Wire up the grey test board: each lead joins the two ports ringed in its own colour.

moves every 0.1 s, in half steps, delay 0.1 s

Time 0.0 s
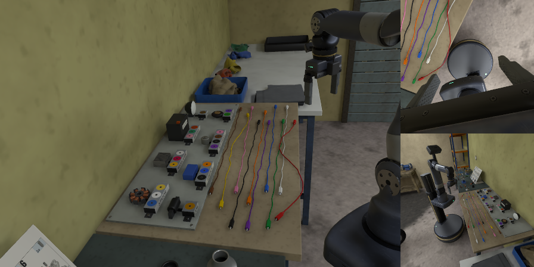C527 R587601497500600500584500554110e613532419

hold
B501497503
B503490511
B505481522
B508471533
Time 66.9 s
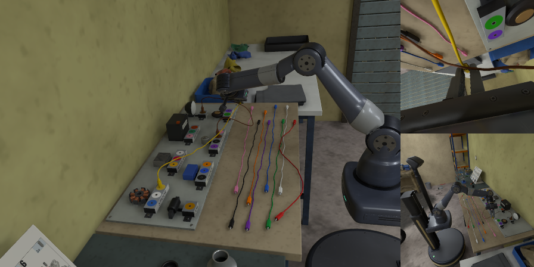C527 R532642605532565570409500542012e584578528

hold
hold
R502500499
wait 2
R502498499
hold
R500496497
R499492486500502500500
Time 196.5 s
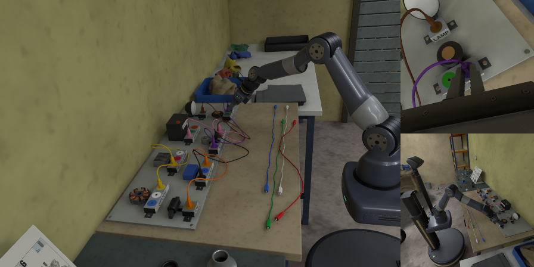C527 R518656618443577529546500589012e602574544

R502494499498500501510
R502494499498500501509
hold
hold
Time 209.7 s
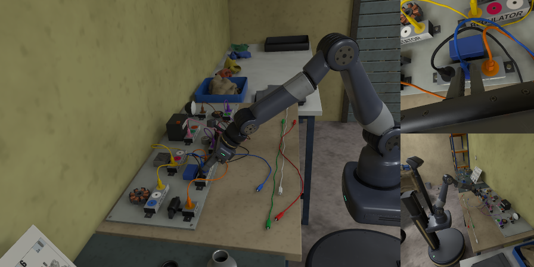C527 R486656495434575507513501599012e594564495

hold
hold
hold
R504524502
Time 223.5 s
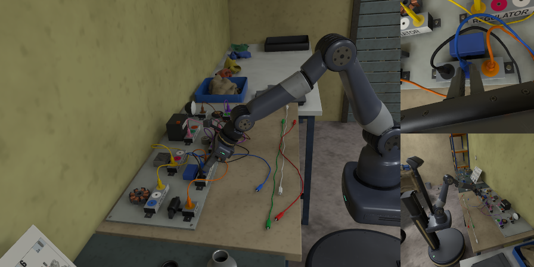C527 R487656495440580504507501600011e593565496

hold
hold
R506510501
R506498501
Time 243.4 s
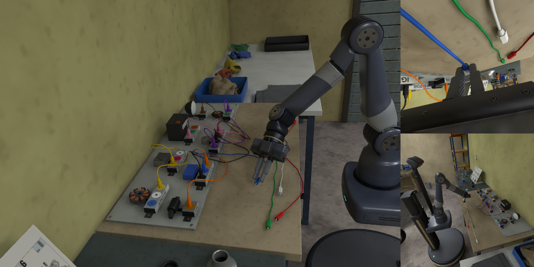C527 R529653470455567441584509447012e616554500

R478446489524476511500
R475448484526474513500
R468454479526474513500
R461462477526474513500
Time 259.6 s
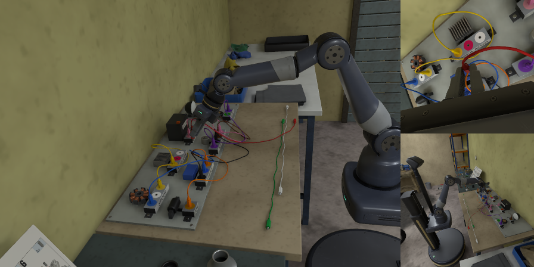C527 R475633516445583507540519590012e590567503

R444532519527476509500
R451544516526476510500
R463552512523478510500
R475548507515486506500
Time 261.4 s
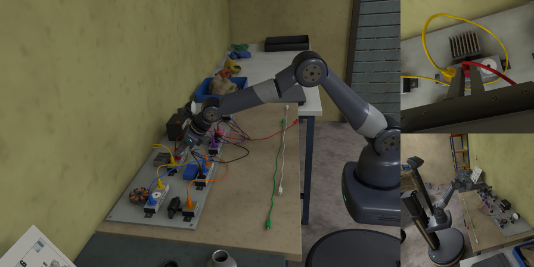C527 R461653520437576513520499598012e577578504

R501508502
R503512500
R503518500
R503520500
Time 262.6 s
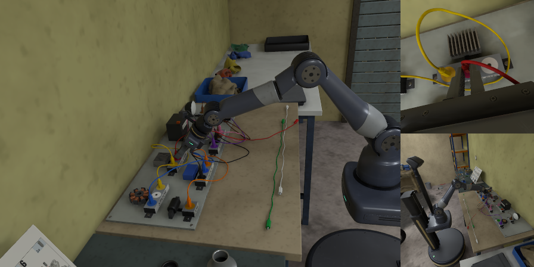C527 R461655520436576513520499598012e576579504

hold
hold
R503496500
hold
hold
hold
R503498500
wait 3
R503498500500500500510
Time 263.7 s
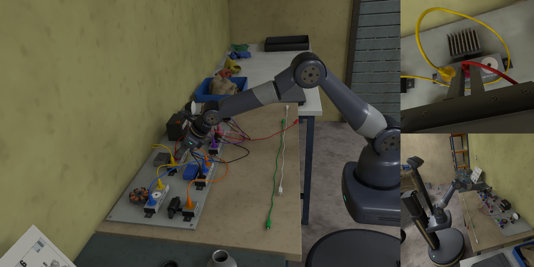C527 R461655520437576513520499598012e576579504

R503498500500500500509
hold
hold
R504496502
R513484500
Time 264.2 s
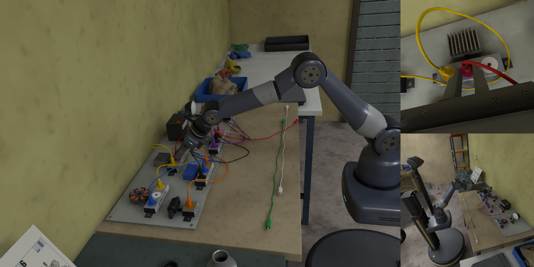C527 R461655520437576513520499598021e576579504

R527468496502500499500
R545450495502496493500
R560438498504492486500
R574432510508488478500
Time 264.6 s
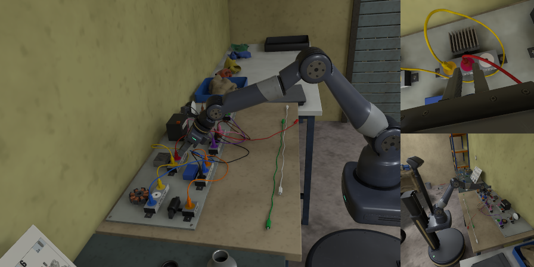C527 R466649519438577513518498598021e581574504

R583440521512484470500
R587454532513482469500
R595466542512480467500
R596480546512480467500
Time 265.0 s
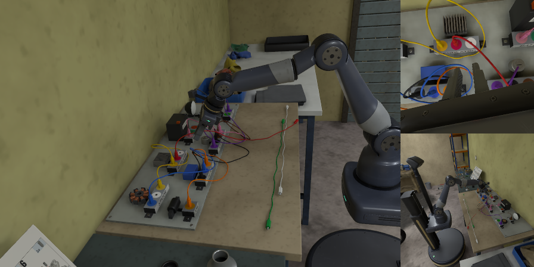C527 R486636524454588514504486599021e595564505

R597490548512482467500
R597496548512482467500
R598500549514482466500
R597502548514482466500
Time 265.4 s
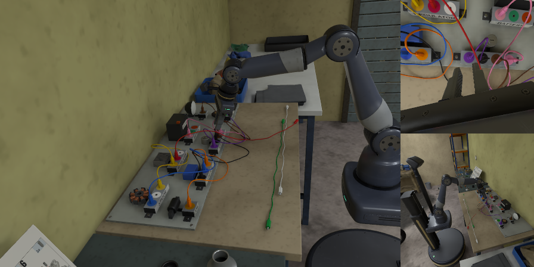C527 R506634534474595517485478597021e603560507

R597502548512482467500
R597500548512482467500
R596500549514482466500
R594502547514482466500
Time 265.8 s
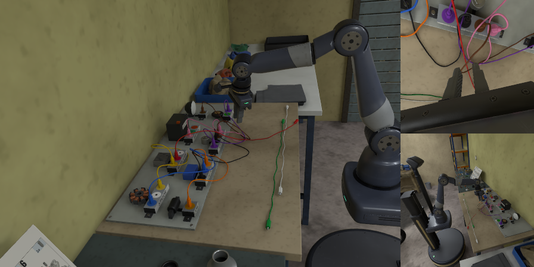C527 R527634544495597524467475591021e610557507

R596502546512482467500
R596502546512480467500
R596502549515480468500
R596502549515482468500
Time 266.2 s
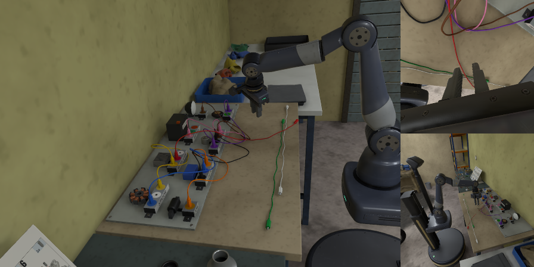C527 R547635554513593534448477582021e616555507

R594504547514482466500
R592514547514482466500
R589528547512482467500
R577544546513482469500
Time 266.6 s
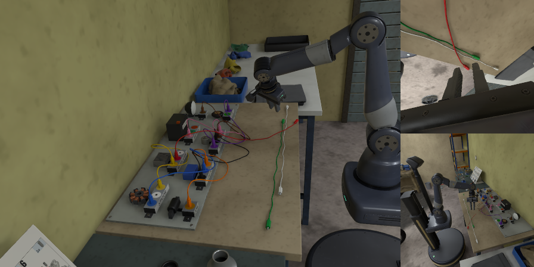C527 R567637564529584546433484572021e621553507

R571556543513482469500
R557562539512482467500
R547562534512482470500
R533548525510486477500
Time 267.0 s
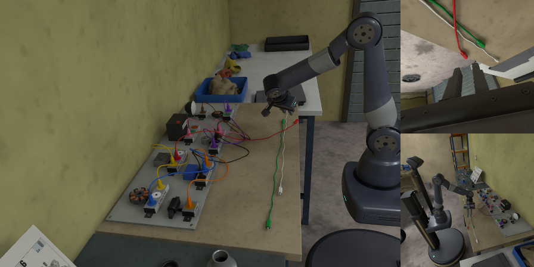C527 R581649573541571558421495561021e615556511

R522530515506492485500
R511514507502496493500
R504504502502498499500
hold
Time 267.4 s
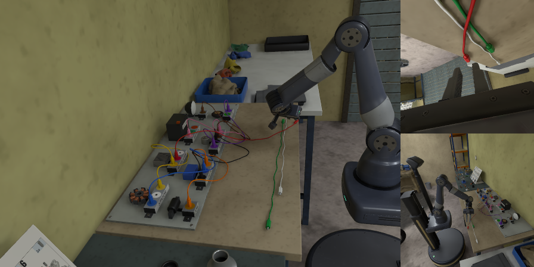C527 R585655576544564563417501556021e612557513

hold
hold
R501500502
R507504509
R515510522500502500500
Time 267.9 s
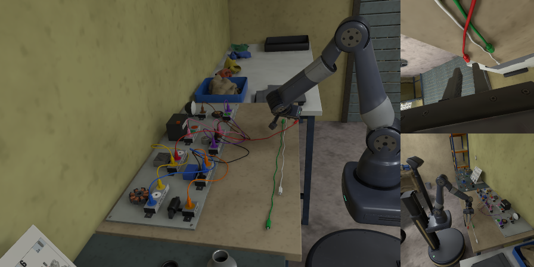C527 R585655577543564563417500556021e612557513

R522518531502504499500
R524524537
R520524528
R511520517
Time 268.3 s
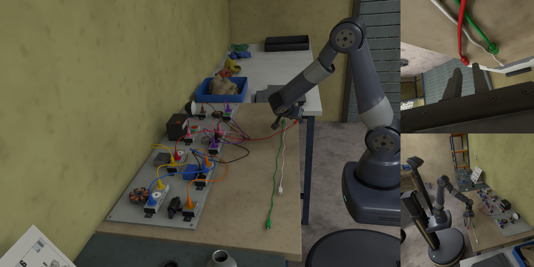C527 R590660584545563563418500558021e610559518

R500512510
R493504508
R491500507
R492500506
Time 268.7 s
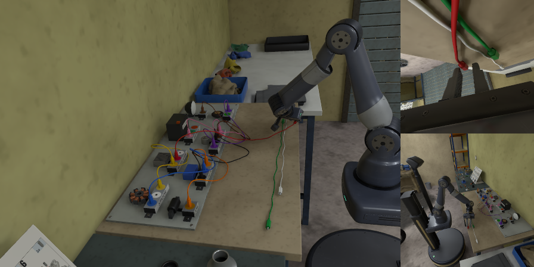C527 R589662586545563563418500558021e608560520

R495502504
R500506500
hold
R502502499
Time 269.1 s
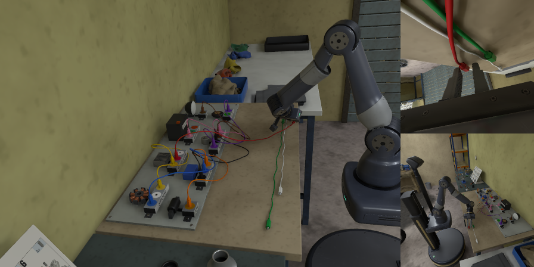C527 R588663586545563563418500558021e607560520

hold
R500500500500500500479
hold
hold
hold
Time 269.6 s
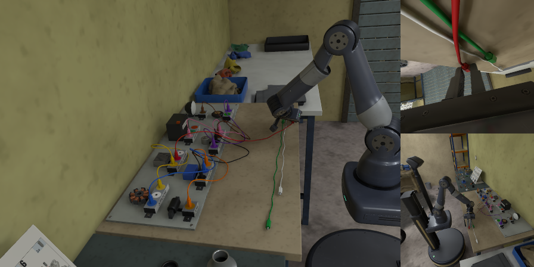C527 R588663586545563563418500558012e607560520

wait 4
R502500499
hold
hold
R499484498
R495466497498502504500
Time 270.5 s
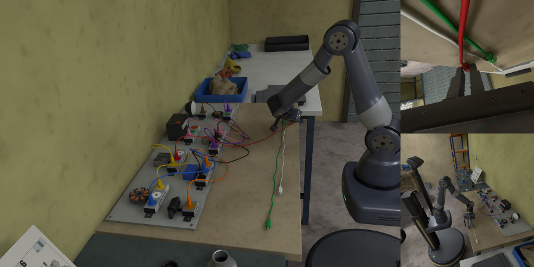C527 R588662586545563563418500558012e608560520

R488442494497508512500
R482426494495512519500
R471418490493516526500
R461424483491520527500
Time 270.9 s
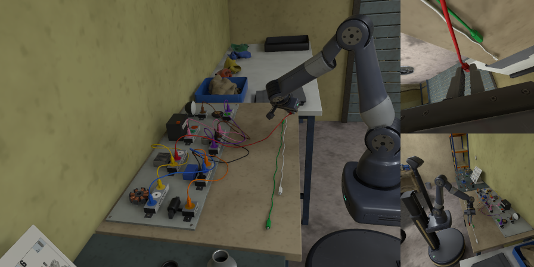C527 R584647584540571557424492564012e617555514

R444436475490520529500
R435452470491518530500
R428470468491518530500
R424482466491520530500
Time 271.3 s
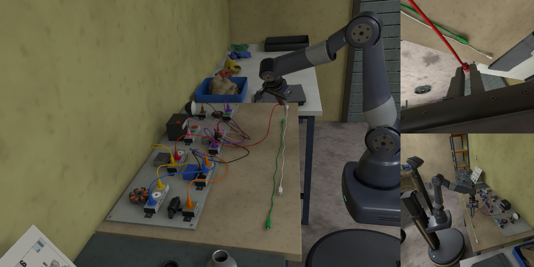C527 R570636578531583546437481575012e619554512

R421488468491520530500
R422490473491520530500
R417492479489520532500
R418494487489518532500
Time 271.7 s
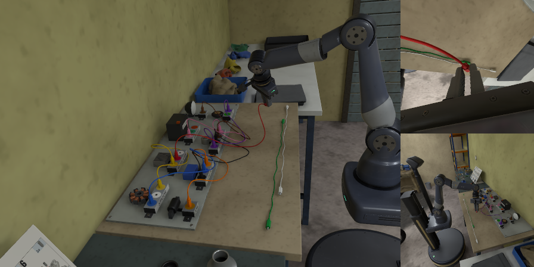C527 R553634572517592536455475585012e614556513

R417494492491518530500
R418494497491518530500
R414494502491520533500
R417494508492520532500
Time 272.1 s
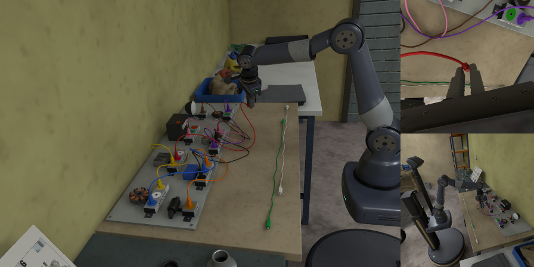C527 R534633571500596528474473593012e607559516

R416496511491518530500
R418496512489518532500
R418496517491520533500
R421496517492520532500
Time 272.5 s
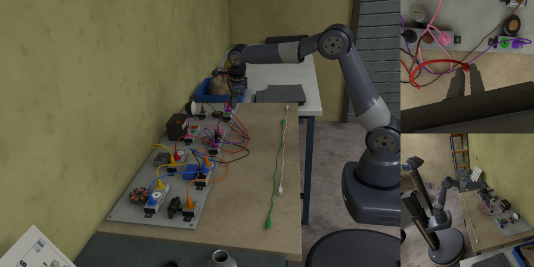C527 R516632573481596523494476597012e600564521

R421498517491518530500
R423498518491518530500
R421500520491520530500
R421506517492520532500
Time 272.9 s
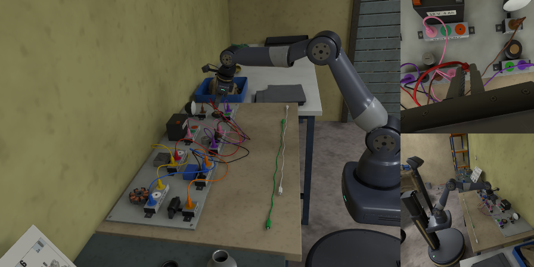C527 R498632577464591520513484598012e593570525

R424518517492518532500
R433532515491518530500
R446546515493518529500
R459556513493516526500
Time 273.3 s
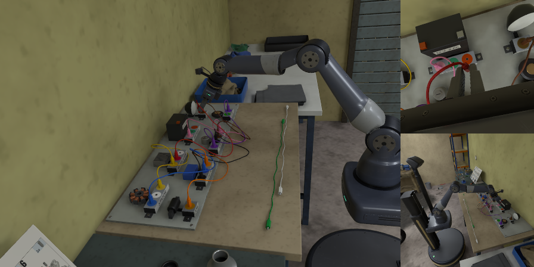C527 R482639581447582521529495595012e586576528

R473550508495510519500
R487540506498506510500
R497518502
hold
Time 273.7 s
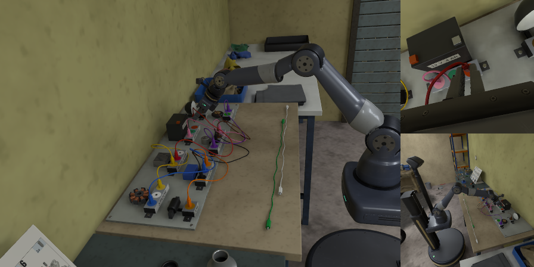C527 R478647582441578522535500594012e584579530

R502500499
hold
hold
R500508500498500501500
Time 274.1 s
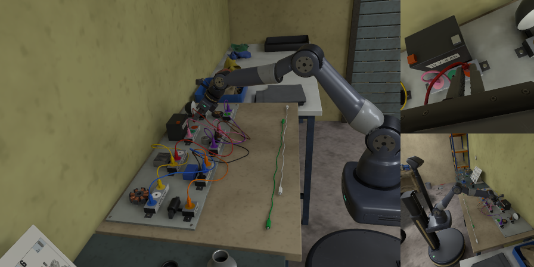C527 R478648582441578522535500594012e584579530

R498516501
R498518501
R498512501
R500508500
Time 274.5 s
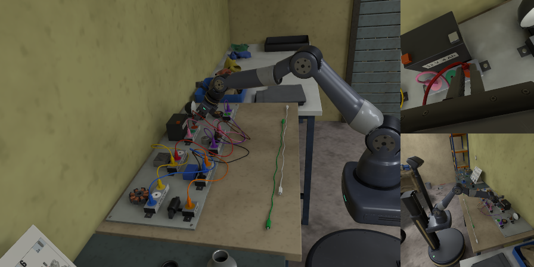C527 R477651582441578521535501594012e582581531

R502508499
R502508499
R500508500
R500510500
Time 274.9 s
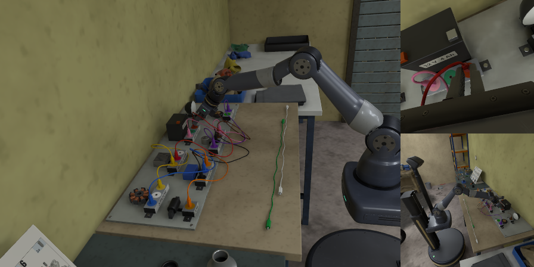C527 R477653582441578521535501594012e582581531

R503516500
R503520500
R504522499
R504526499
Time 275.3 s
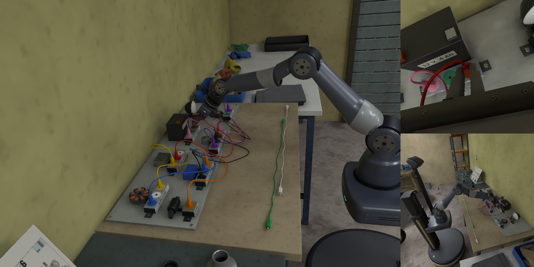C527 R477654583439577522535501594012e582582531

R504528499
hold
hold
R502518499
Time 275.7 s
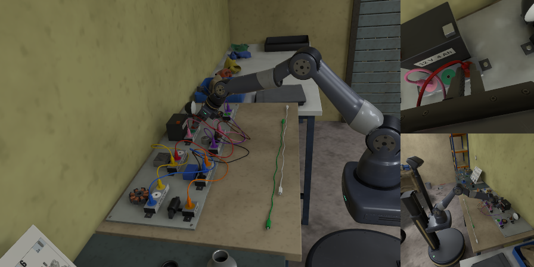C527 R477656582439576522535501594012e582582531

hold
R502516499
R503506500
R503496500
hold
R503494500500500500500
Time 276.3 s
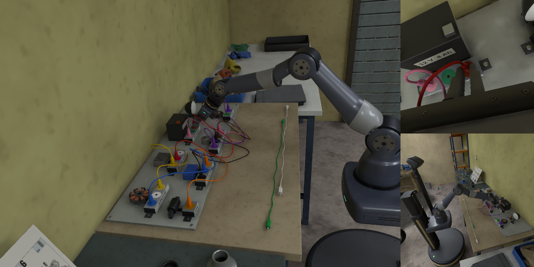C527 R477656582441578521535501594012e582582531

hold
hold
R502494499501500502510
R502494499501500502509
hold
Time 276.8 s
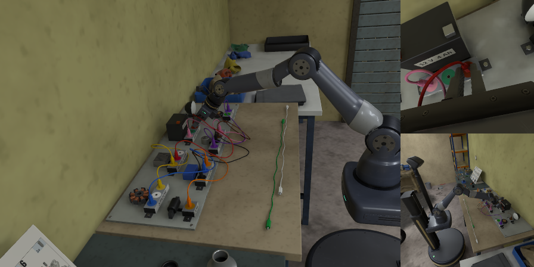C527 R477655582440577522535501594021e582582531

hold
R507494499
R516482495
R528464487496502498500
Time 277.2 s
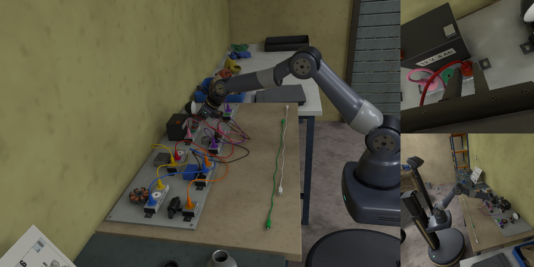C527 R479653582440577522535501594021e583580530

R541446477492506496500
R550434463487510493500
R550436444478516489500
R547446427473520486500
